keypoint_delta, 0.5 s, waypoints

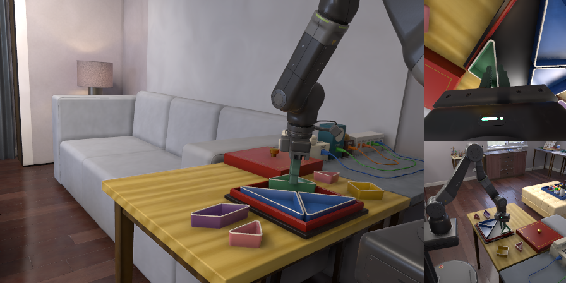R 238 265 856, 1 99 11, -13 11 -99, 14. Base. Camera 1114, 1 20 98, 100 -6 0

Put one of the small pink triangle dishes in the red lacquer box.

R567478570523499502494501495
